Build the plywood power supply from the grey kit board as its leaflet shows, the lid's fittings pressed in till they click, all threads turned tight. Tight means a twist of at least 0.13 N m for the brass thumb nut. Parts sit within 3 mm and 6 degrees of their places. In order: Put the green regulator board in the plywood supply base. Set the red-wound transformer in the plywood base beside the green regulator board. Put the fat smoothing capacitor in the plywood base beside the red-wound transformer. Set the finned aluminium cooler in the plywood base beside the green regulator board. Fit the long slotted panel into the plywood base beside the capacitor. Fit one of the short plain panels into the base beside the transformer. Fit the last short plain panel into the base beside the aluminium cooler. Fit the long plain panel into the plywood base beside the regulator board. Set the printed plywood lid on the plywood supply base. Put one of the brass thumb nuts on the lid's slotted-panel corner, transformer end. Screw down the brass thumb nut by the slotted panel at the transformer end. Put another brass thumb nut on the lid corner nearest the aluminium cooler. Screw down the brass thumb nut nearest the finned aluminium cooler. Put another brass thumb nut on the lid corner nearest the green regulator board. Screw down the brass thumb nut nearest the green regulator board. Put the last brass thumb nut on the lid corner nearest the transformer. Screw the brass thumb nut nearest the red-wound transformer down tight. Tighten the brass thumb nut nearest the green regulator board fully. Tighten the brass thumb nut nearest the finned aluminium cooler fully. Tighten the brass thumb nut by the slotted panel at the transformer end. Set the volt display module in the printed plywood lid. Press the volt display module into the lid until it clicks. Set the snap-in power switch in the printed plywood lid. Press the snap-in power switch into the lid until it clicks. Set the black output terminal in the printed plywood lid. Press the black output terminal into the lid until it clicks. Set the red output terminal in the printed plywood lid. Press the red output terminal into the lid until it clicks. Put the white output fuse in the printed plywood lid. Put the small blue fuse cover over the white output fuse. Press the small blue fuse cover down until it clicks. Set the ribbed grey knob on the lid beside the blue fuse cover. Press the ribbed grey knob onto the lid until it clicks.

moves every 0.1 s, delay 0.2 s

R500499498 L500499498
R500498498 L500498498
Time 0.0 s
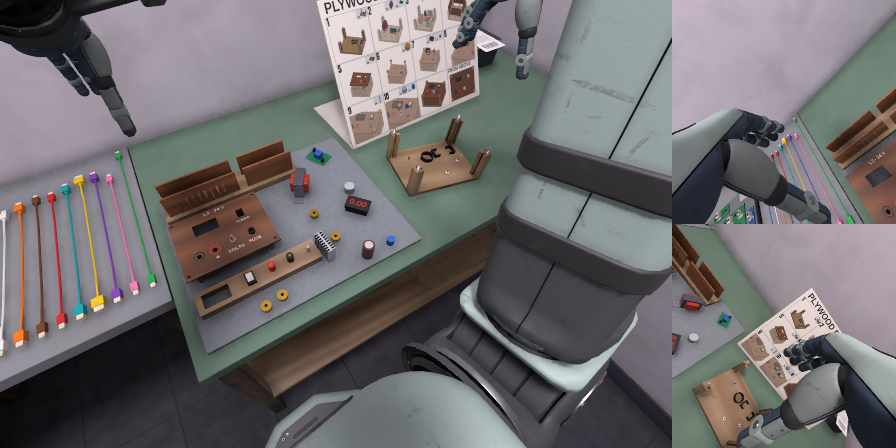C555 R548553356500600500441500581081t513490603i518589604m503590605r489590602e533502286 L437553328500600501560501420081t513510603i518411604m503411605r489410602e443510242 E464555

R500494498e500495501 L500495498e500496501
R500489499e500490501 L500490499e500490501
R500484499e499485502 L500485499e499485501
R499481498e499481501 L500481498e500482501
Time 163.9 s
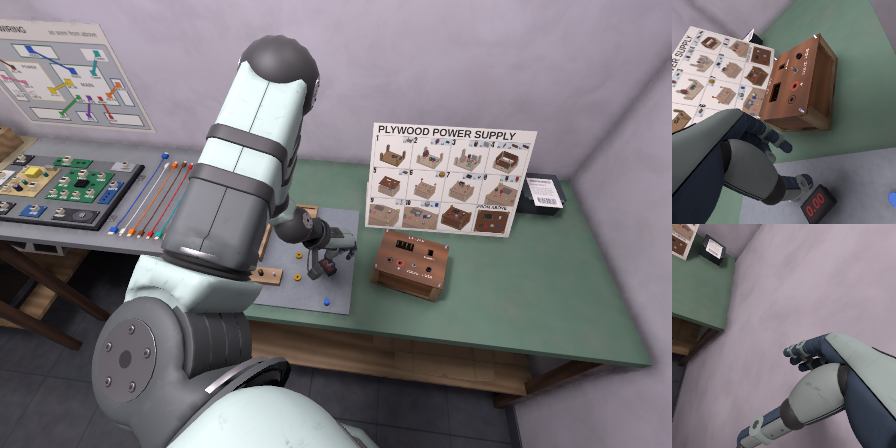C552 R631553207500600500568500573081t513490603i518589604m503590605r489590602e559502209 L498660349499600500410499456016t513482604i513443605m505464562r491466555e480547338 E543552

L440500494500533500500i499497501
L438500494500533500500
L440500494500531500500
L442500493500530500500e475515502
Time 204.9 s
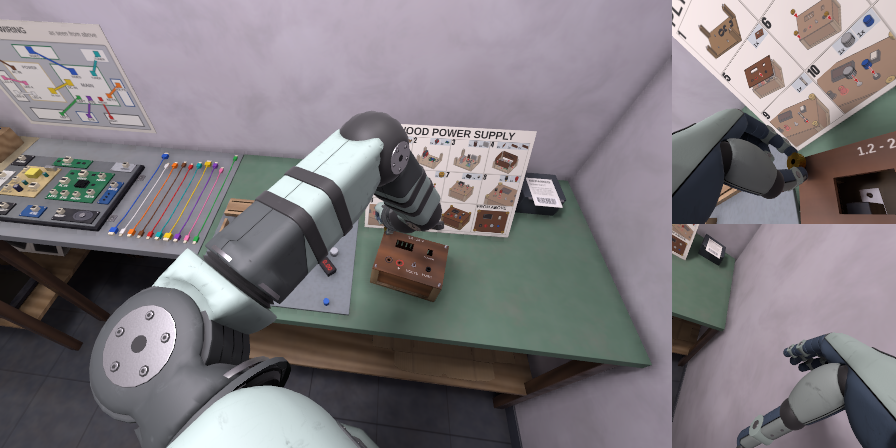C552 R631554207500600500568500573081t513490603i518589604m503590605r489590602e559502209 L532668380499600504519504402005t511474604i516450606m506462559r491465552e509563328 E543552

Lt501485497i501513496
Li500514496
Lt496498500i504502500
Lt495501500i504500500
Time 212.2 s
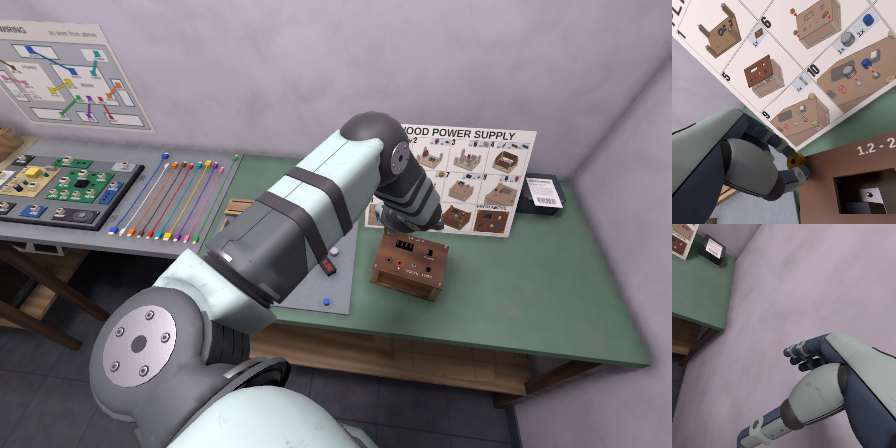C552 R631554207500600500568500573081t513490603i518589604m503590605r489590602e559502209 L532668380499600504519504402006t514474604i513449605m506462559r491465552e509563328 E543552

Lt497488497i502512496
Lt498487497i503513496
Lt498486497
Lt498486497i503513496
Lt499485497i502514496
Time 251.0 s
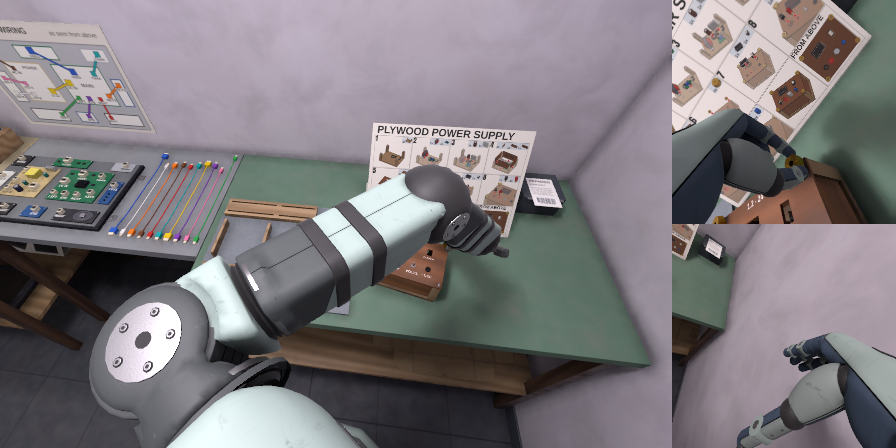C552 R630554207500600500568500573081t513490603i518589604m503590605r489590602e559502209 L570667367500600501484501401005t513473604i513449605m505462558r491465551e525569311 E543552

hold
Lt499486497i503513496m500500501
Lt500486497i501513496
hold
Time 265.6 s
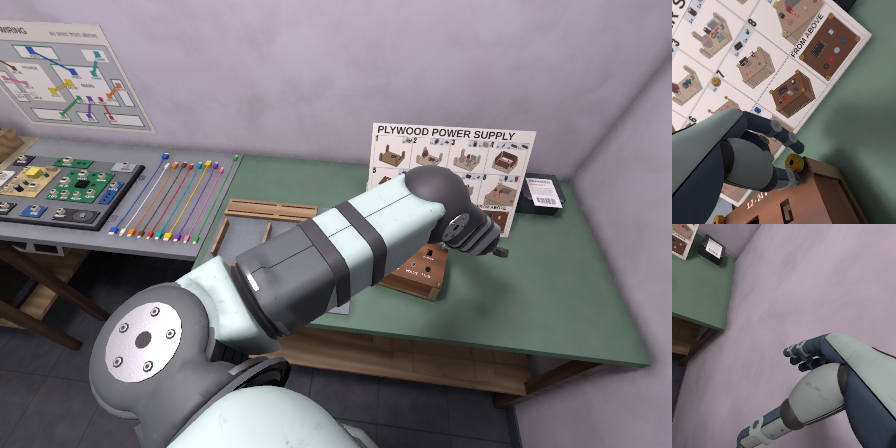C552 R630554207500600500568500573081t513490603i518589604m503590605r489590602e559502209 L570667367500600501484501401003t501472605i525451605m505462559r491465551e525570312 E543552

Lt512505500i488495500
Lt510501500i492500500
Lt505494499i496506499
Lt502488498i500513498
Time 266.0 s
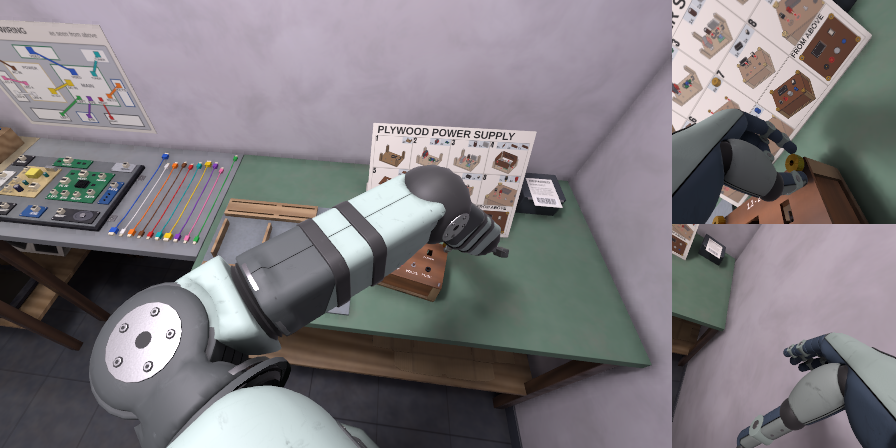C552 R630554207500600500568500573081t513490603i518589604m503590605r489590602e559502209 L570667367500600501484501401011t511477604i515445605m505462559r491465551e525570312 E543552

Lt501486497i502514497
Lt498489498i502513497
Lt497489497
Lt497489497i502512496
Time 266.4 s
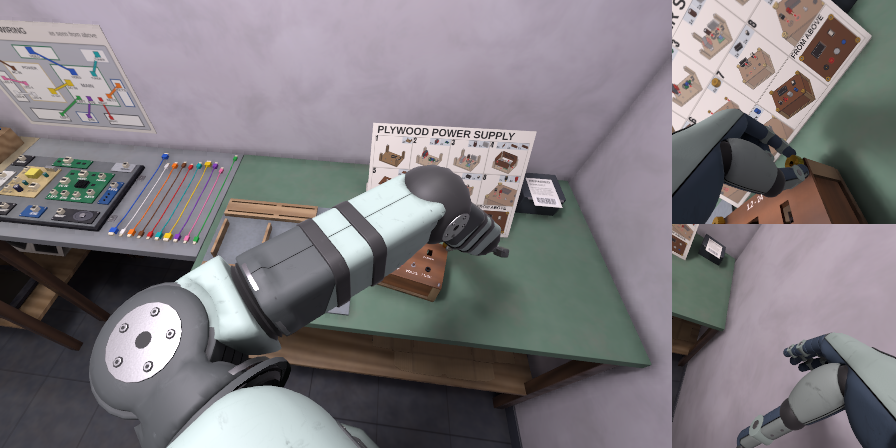C552 R630554207500600500568500573081t513490603i518589604m503590605r489590602e559502209 L570667367500600501484501401004t514473604i514449606m505462559r491465551e525569311 E543552

Lt497488497i503512496
Lt498487497i504513496
Lt498487497
Lt499486497i501513496
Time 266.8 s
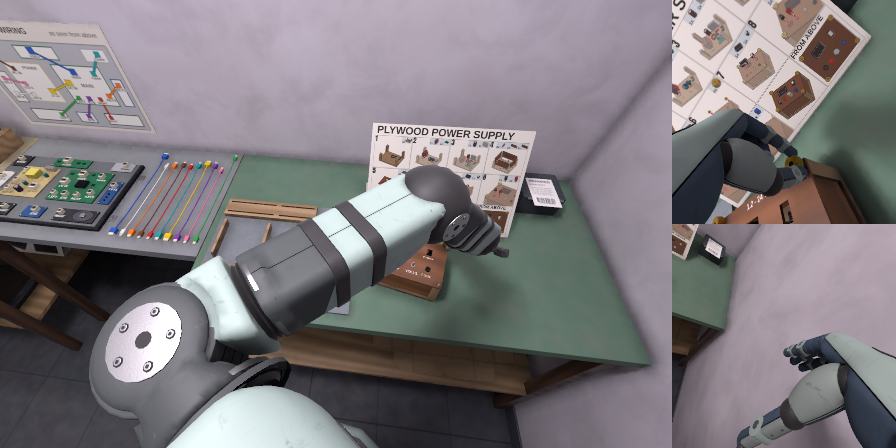C552 R630554207500600500568500573081t513490603i518589604m503590605r489590602e559502209 L570667367500600501484501401004t512473605i516450606m505462559r491465551e525569312 E543552

hold
Li499512496
Lt495499500i504499500
Lt493501500i505497500
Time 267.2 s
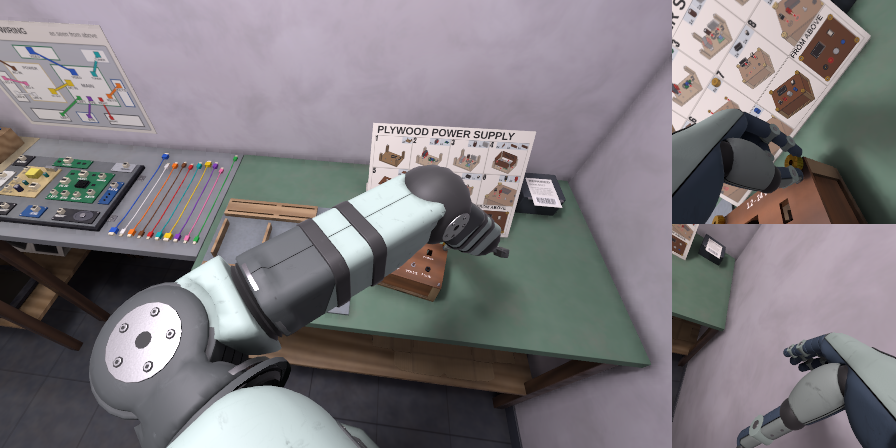C552 R630554207500600500568500573081t513490603i518589604m503590605r489590602e559502209 L570667367500600501484501401001t507471605i520454606m505462559r491465551e525569312 E543552

Lt495502499i504494500
Lt501504499i499493500
Lt508506499i493493500
Lt512506500i489494500
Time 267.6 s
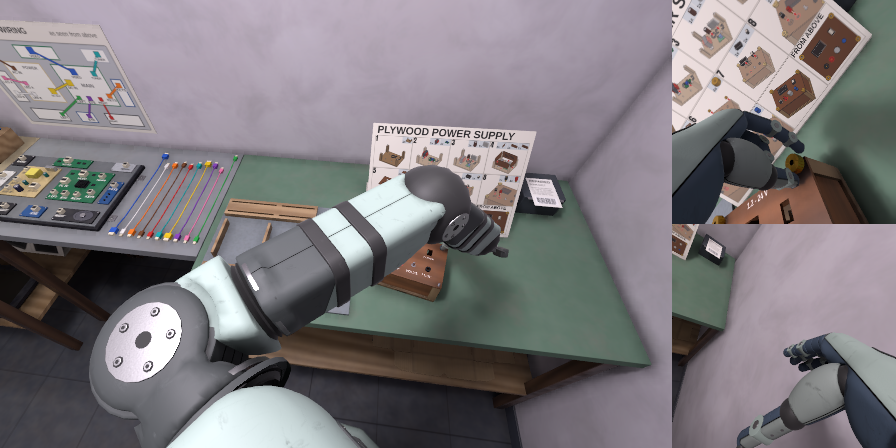C552 R630554207500600500568500573081t513490603i518589604m503590605r489590602e559502209 L570667367500600501484501401003t501472605i525451605m505462559r491465551e525570312 E543552

Lt511503500i490498500
Lt506497499i494504499
Lt503490498i499511498
Lt501486497i501514497
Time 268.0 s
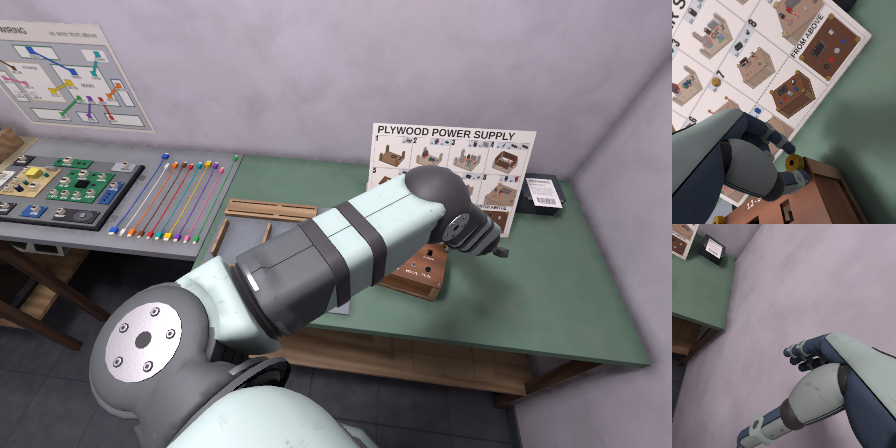C552 R630554207500600500568500573081t513490603i518589604m503590605r489590602e559502209 L570667367500600501484501401011t513477605i514445605m505462559r491465551e525570312 E543552

Lt498488498i502513497
hold
Li503512496
Lt498488497
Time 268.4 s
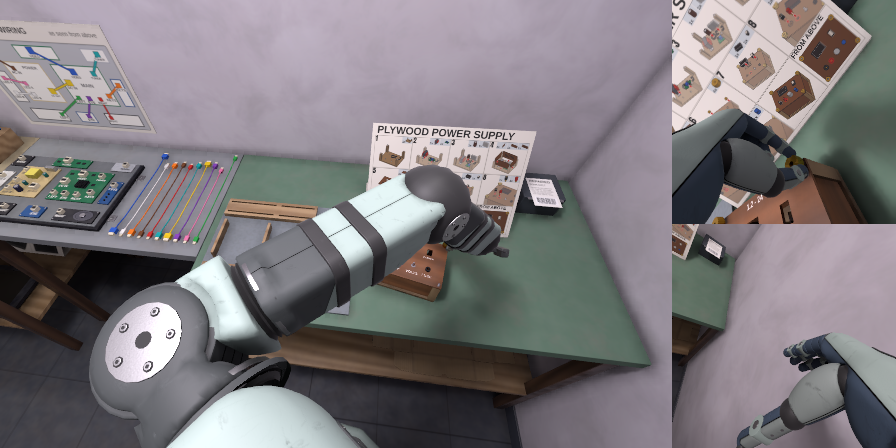C552 R630554207500600500568500573081t513490603i518589604m503590605r489590602e559502209 L570667367500600501484501401004t514473604i513449606m505462559r491465551e525569311 E543552

Lt498488497i503513496
Lt498487497
Lt498486497i502513496
Li501513496
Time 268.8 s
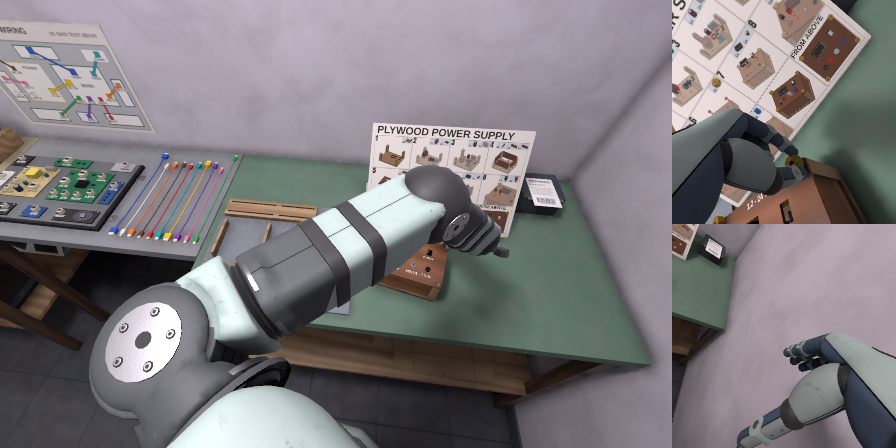C552 R630554207500600500568500573081t513490603i518589604m503590605r489590602e559502209 L570667367500600501484501401004t511472605i517450606m505462559r491465551e525569312 E543552

hold
Lt496498499i503500500
Lt494501499i504497500
Lt494502500i504496500
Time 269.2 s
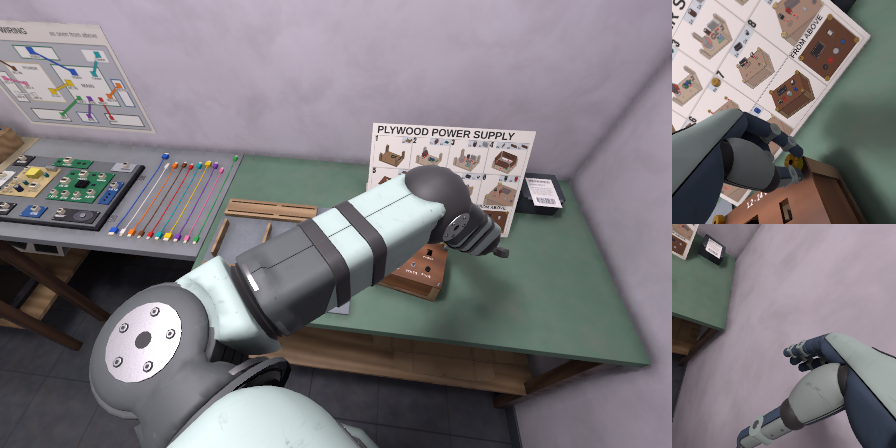C552 R630554207500600500568500573081t513490603i518589604m503590605r489590602e559503209 L570667367500600501484501401000t506470605i522455605m505462559r491465551e525569312 E543552

Lt498503500i501495500
Lt505505500i495493500
Lt511506500i490493500
Lt512505500i489495500
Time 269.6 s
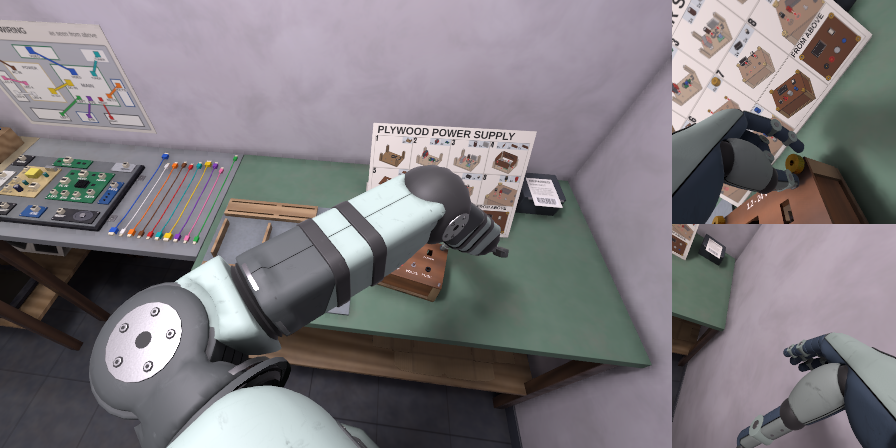C552 R630554207500600500568500573081t513490603i518589604m503590605r489590602e559502209 L570667367500600501484501401004t501473605i525450605m505462559r491465551e525570311 E543552

Lt509500500i493501500
Lt504492499i497508499
Lt502486497i501514497
Lt498487497i502514497
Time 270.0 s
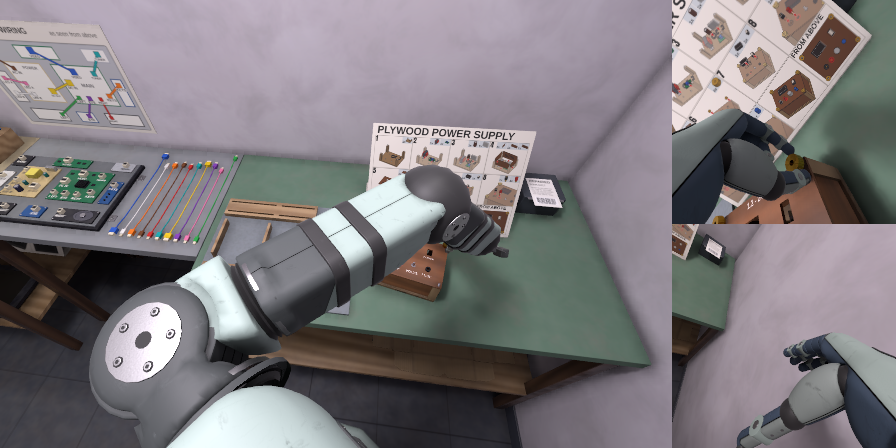C552 R630554207500600500568500573081t513490603i518589604m503590605r489590602e559502209 L570667367500600501484501401011t514477605i513446605m505462559r491465551e525569312 E543552

hold
Lt497489497i502512496
hold
Lt498488497i503513496
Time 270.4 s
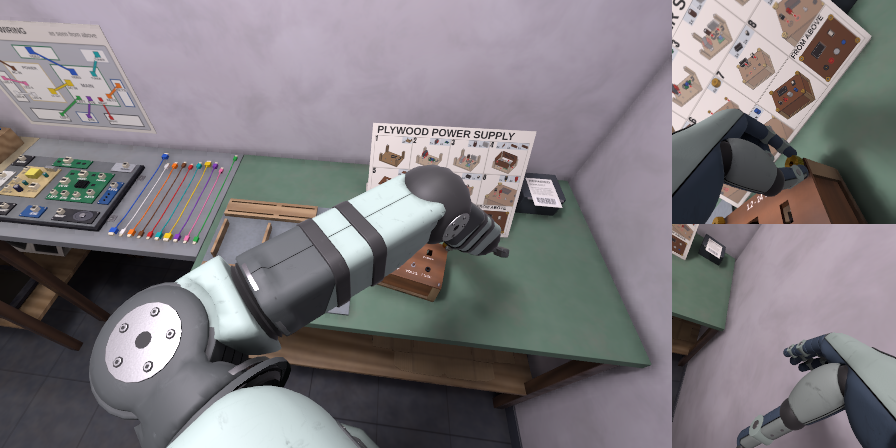C552 R630554207500600500568500573081t513490603i518589604m503590605r489590602e559502209 L570667367500600501484501401004t513473605i514449606m505462559r491465551e525569312 E543552

Lt498487497
Lt498486497i503513496
hold
Lt500486497i500512496
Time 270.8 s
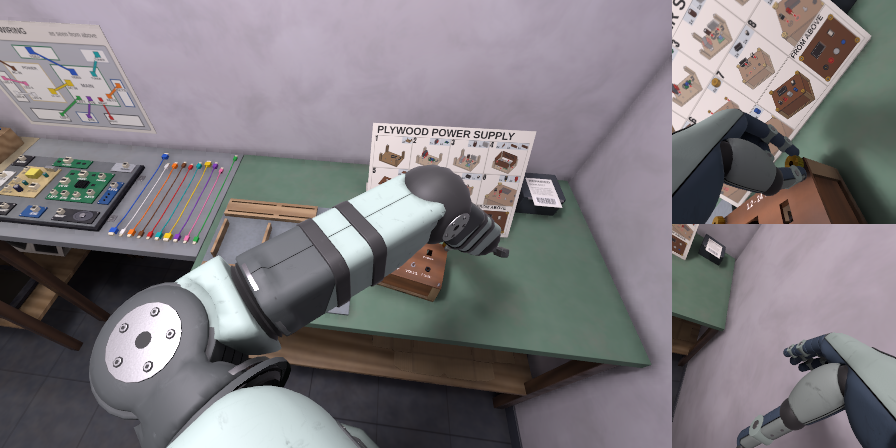C552 R630554207500600500568500573081t513490603i518589604m503590605r489590602e559502209 L570667367500600501484501401003t510472605i518451606m505462559r491465551e525569312 E543552

L498500501t495497500i502501500
Lt495499500i504498500
Lt494501499i505496500
Lt497502499i503496500
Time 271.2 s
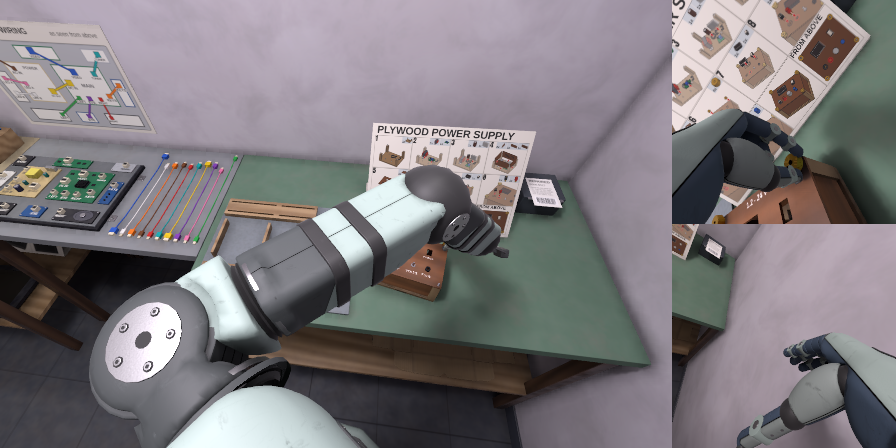C552 R630554207500600500568500573081t513490603i518589604m503590605r489590602e559502209 L570667367500600501484501401001t505471605i522454606m505462559r491465551e525570312 E543552

Lt502505499i498494500
Lt509506500i492494500
Lt512505500i488495500
Lt510502500i490499500
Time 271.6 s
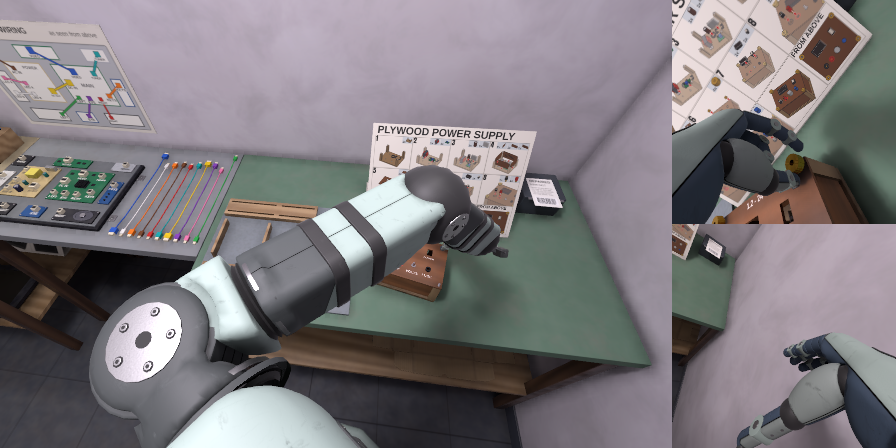C552 R630554207500600500568500573081t513490603i518589604m503590605r489590602e559502209 L570667367500600501484501401006t503474605i524449605m505462559r491465551e525570311 E543552

Lt506495499i495505499
Lt502489498i500512498
Lt501486497i502514497
Lt498489498i502513497
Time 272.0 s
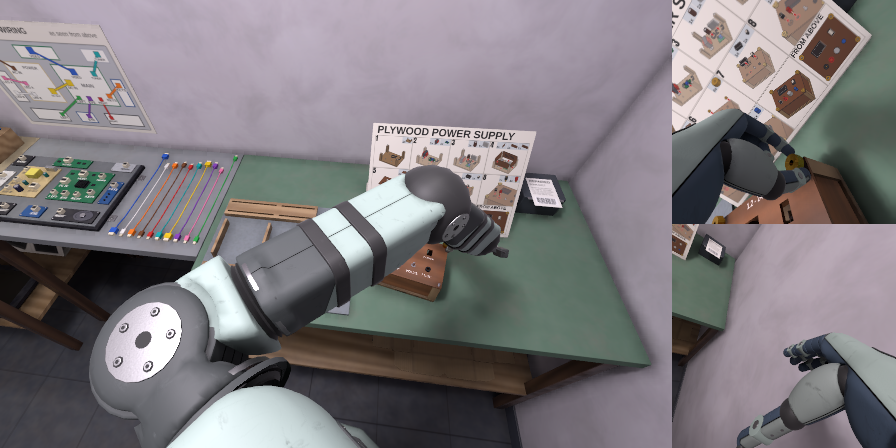C552 R630554207500600500568500573081t513490603i518589604m503590605r489590602e559502209 L570667367500600501484501401008t514475604i513447605m505462559r491465551e525570312 E543552

Lt497489497i502512496
hold
Lt497488497i503512496
Li503513496
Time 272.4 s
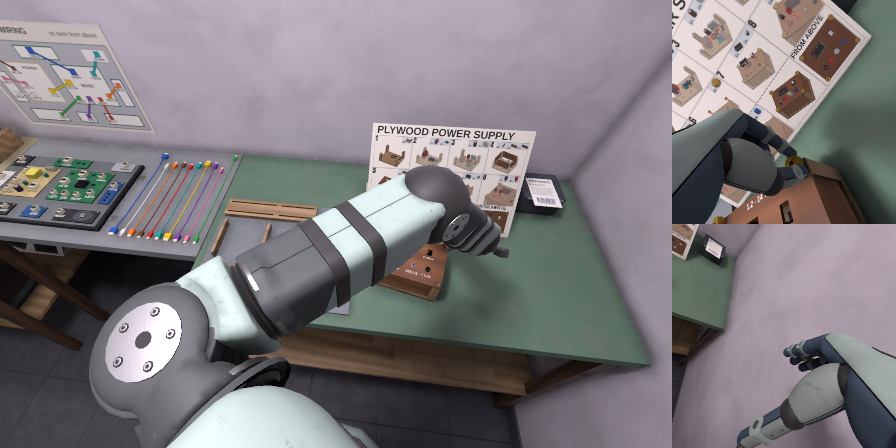C552 R630554207500600500568500573081t513490603i518589604m503590605r489590602e559502209 L570667367500600501484501401004t513473605i514449606m505462559r491465551e525570312 E543552

Lt498487497i503513496
Lt499486497
Li500513496
Lt501486497
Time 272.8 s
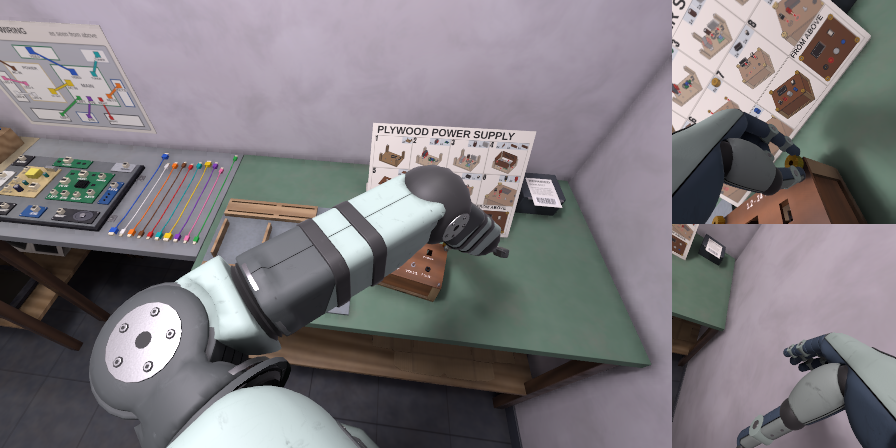C552 R630554207500600500568500573081t513490603i518589604m503590605r489590602e559502209 L570667367500600501484501401002t509472605i519452606m505462559r491465551e525569312 E543552

Lt495498500i503500500
Lt494501500i505497500
Li504495500
Lt500504499i500494500
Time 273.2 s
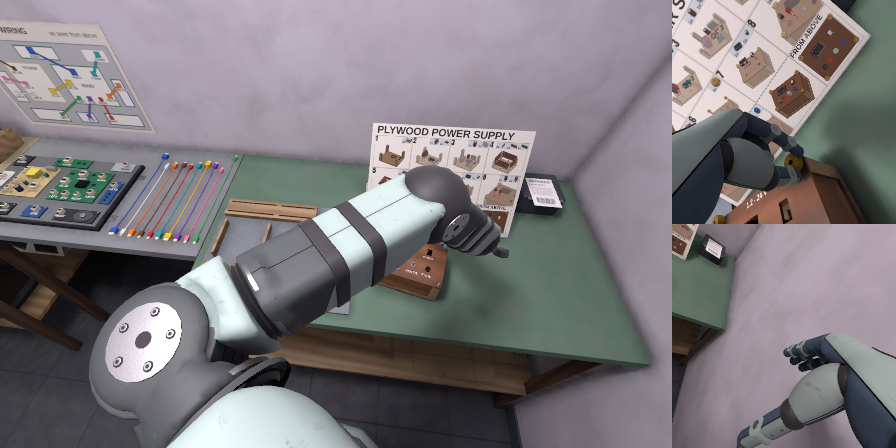C552 R630554207500600500568500573081t513490603i518589604m503590605r489590602e559503209 L570667367500600501484501401000t504471605i522454606m505462559r491465551e525570312 E543552

Lt506506499i494493500
Lt511506500i489494500
Lt511505500i489496500
Lt508498499i494502499
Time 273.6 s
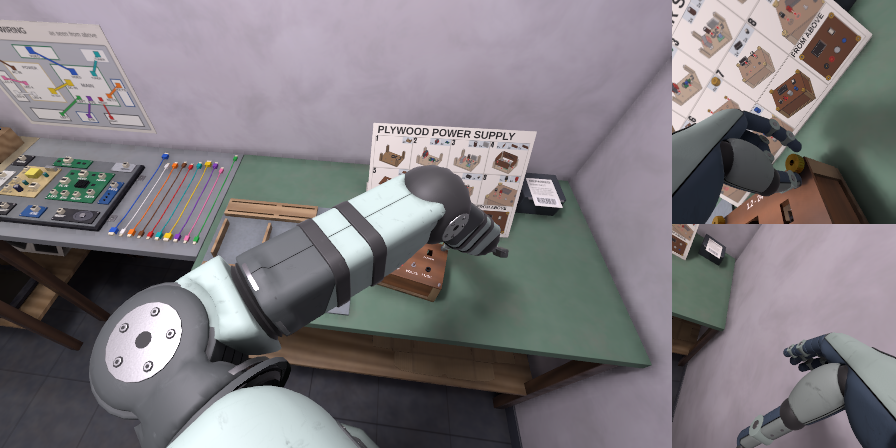C552 R630554207500600500568500573081t513490603i518589604m503590605r489590602e559502209 L570667367500600501484501401008t505475605i521447606m505462559r491465551e525570311 E543552

Lt504491498i499509498
Lt501486497i501514497
Lt498488498i502514497
hold
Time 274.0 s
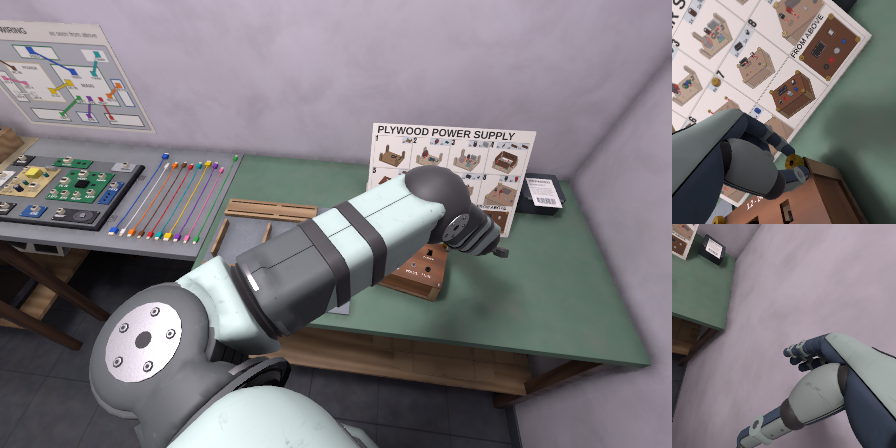C552 R630554207500600500568500573081t513490603i518589604m503590605r489590602e559502209 L570667367500600501484501401006t514473604i514448605m505462559r491465551e525570312 E543552

Lt498489497
Lt498488497i503512496
Lt498488497i503513496
Lt498487497
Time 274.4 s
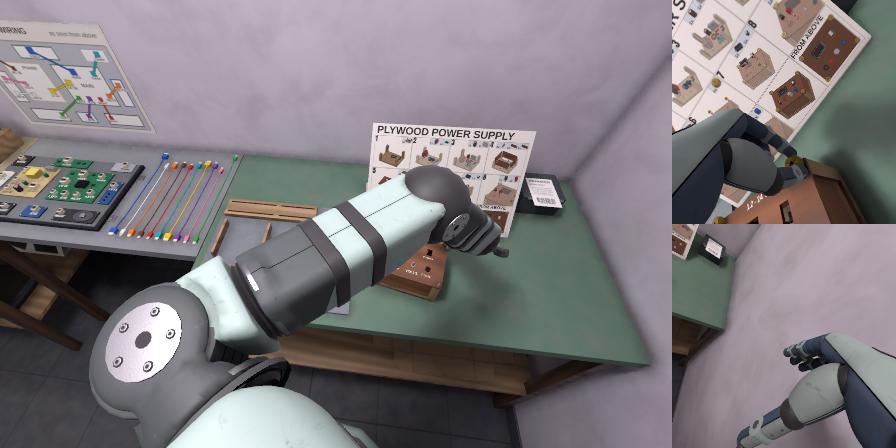C552 R630554207500600500568500573081t513490603i518589604m503590605r489590602e559502209 L570667367500600501484501401004t513472605i514449606m505462559r491465551e525569312 E543552

Lt498487497i501513496
Lt499486497
Li500512496
Lt495497500i503501500
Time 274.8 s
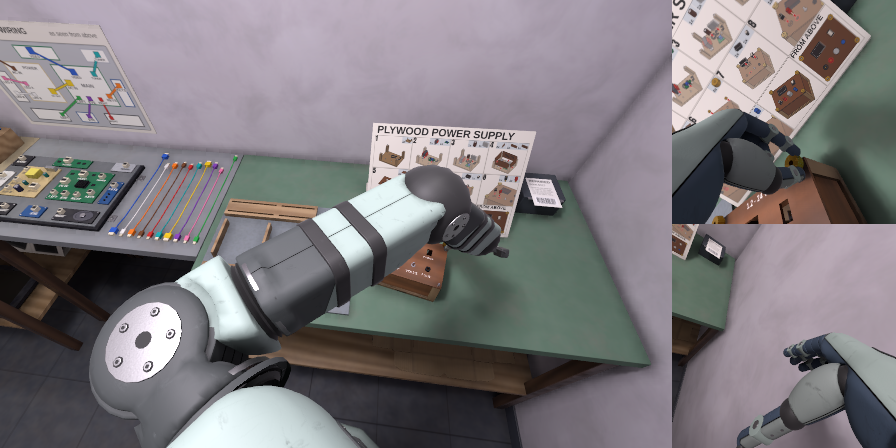C552 R630554207500600500568500573081t513490603i518589604m503590605r489590602e559502209 L570667367500600501484501401002t509472605i519452606m505462559r491465551e525569312 E543552

Lt495500499i505498500
Lt494501499i505496500
Lt498503499i502495500
Lt503505500i496494500
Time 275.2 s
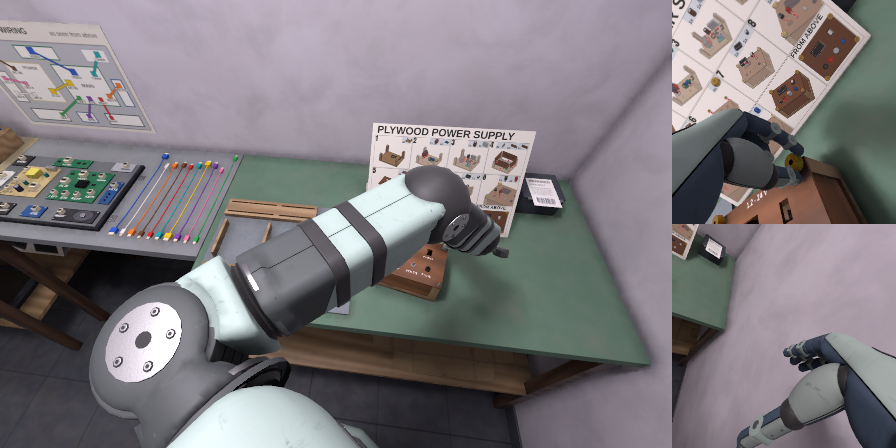C552 R630554207500600500568500573081t513490603i518589604m503590605r489590602e559502209 L570667367500600501484501401001t503471605i524453606m505462559r491465551e525570312 E543552

Lt510506500i491494500
Lt512505500i488495500
Lt509501500i491500500
Lt505494499i496506499
